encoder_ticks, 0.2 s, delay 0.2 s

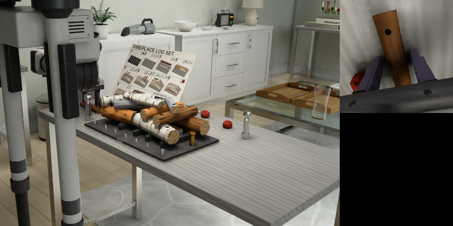R joints -83 85 95 56 92 84 118, 626 542 22, 0 1 -100, -100 4 0, 47. Torso joints 596. Base. Camera -352 -1015 565, 65 70 -30, 73 -68 2
1107,3020,3124,2690,3093,2999,3391,47,596,0,0,2048

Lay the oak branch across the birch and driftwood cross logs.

1108,3015,3127,2686,3097,2992,3393,7,596,0,0,2048
